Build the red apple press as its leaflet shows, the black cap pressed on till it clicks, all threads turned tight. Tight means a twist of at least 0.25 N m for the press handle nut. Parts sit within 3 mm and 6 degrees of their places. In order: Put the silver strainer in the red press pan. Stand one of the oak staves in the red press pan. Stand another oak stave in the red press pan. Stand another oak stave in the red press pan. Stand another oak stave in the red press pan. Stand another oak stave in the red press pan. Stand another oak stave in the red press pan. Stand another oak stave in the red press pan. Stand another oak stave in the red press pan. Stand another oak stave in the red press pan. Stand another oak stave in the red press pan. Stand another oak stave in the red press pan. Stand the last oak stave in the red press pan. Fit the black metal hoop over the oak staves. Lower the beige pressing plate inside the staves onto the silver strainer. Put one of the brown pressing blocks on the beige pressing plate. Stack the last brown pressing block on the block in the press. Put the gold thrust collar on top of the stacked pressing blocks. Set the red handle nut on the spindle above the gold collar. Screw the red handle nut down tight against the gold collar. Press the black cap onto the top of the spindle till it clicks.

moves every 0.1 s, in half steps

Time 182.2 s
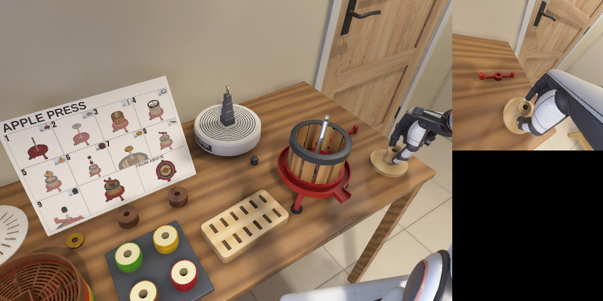C543 R627664419479598505525501597031t521530677i521603678m509562605r486557594l470556585e597528322

hold
Rt500503500i500498500
Rt500506500i500496500
Ri500496500
Rt500505500i500496500
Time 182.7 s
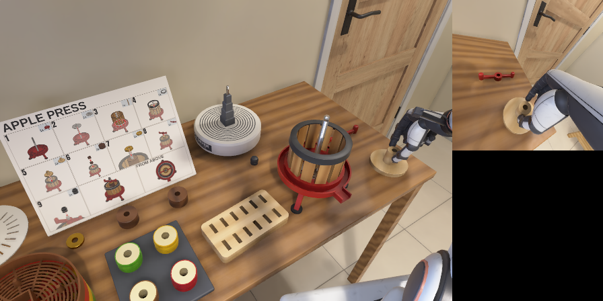C543 R627663419480598505525500597024t521535677i522600678m509561605r486557594l470556585e597528322

Rt500504500i500496500
Rt500504500i500496500
Rt500499500i500496500
Ri500496500
Ri500495500
hold
